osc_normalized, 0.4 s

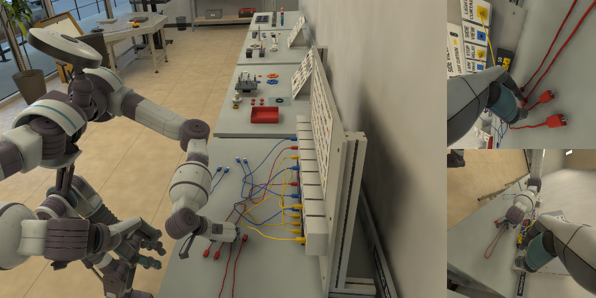R 535 -566 1142, 64 4 -76, 1 100 6, 8, tips 21 38 153, 23 79 155, 8 54 93. L 658 -216 878, 3 64 -77, -100 -3 -6, 9, tips 21 -37 153, 23 -80 155, 9 -55 93. Base. Camera 837 -1181 1830, -15 85 -50, 99 14 -6

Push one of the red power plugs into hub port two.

[0.000, 0.000, 0.000, 0.000, 0.000, 0.000, 0.86, 0.000, 0.000, 0.000, 0.000, 0.000, 0.000, 0.000, 0.000, 0.000, 0.036, 0.023, 0.152, 0.000, 0.000, 0.000, 0.86, 0.000, 0.000, 0.000, 0.000, 0.000, 0.000, 0.000, 0.000, 0.000, 0.000, 0.000, 0.000]
